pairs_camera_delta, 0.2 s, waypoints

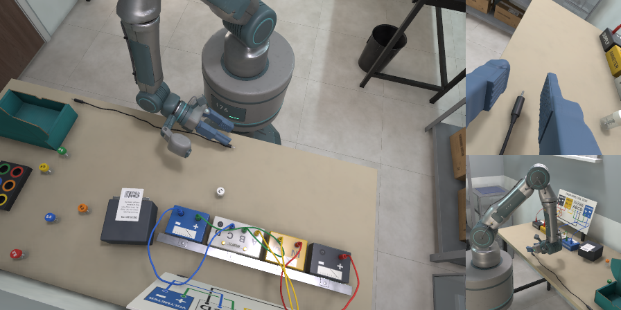R -21 -49 864, 83 48 29, -25 77 -58, 38. Base. Camera 830, 4 -42 -91

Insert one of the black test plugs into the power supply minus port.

position x=-4 y=+2 z=+17 rotation rx=+1.9 ry=+4.6 rz=+0.9 | base forward=+0 left=+0 turn_left=+0.0
